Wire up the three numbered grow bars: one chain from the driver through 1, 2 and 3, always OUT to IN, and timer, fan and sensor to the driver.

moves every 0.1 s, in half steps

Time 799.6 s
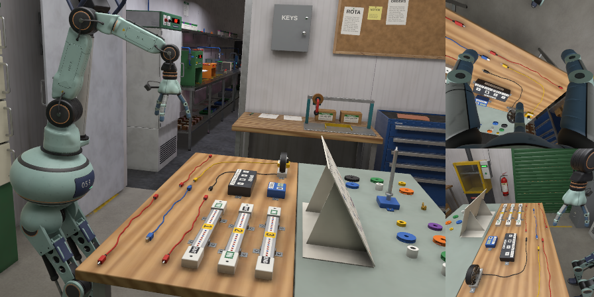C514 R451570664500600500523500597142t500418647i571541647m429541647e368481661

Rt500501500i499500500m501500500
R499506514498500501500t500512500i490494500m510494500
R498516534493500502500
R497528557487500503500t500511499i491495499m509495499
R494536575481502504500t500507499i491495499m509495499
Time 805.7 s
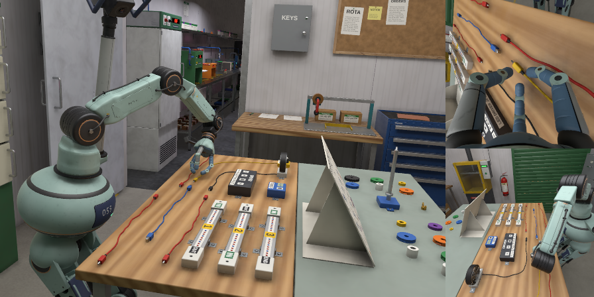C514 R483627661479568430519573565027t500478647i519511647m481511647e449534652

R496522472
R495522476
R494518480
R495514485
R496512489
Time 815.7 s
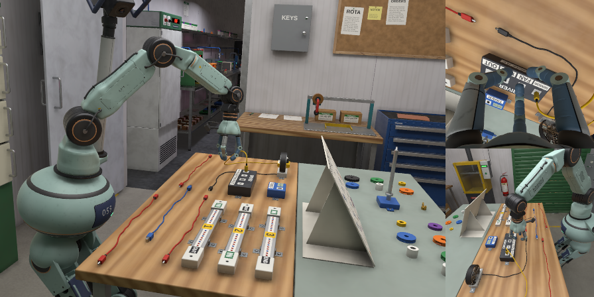C514 R511607646496597478533522592028t500478646i519511647m481511647e447507622

R463522501448494520500
R465530500448494518500
R470538495450494519500
R476544490455494518500
R482550481466496512500
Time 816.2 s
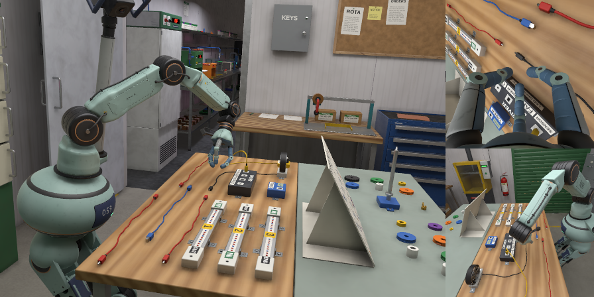C514 R503613644484578439522563575028t500478646i519511647m481511647e454525638

R487550478478496507500
R491544477489498504500
R494534482
R496520489
hold
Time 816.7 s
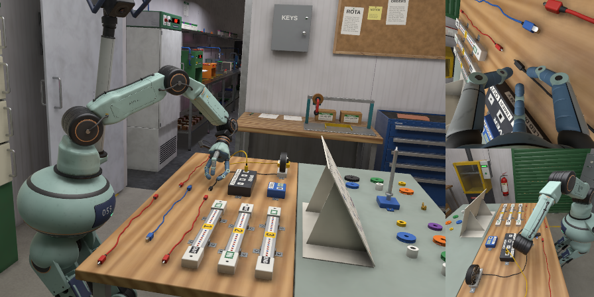C514 R500624638481567428517574565028t500478646i519511647m481511647e457532640

hold
R500502500
R498510491
R496520481
R496526472
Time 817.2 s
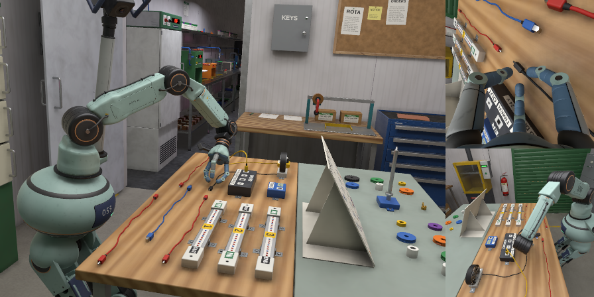C514 R500627636481567428517574565028t500478646i519511647m481511647e457532640

R494526472500498502500
R494524474
R495520478
R496516483
R497514487
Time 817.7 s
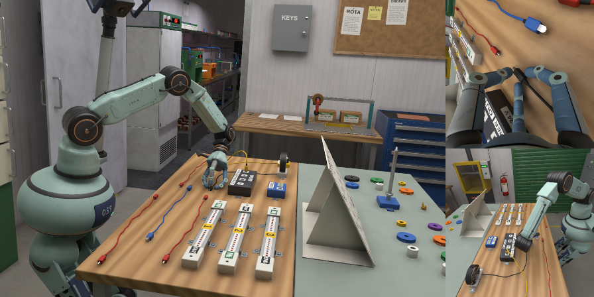C514 R499632630482567428516574565024t500478646i518507645m482507645e458532637

R498512491t500505500i497501501m503501501
hold
Rt500505500i497503502m503503502
Rt500505500i497503502m503503502
Rt500505500i496503501m504503501
